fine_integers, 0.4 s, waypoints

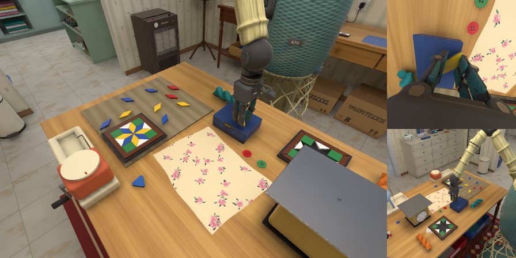R 633 -117 108, 0 -1 -100, 87 -49 0, 26. Base. Camera 1185 -67 577, -64 -29 -71, -40 92 -1
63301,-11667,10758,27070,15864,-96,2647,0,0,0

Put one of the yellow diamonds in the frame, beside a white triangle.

61820,2785,10133,26705,16587,63,2078,19,2,1
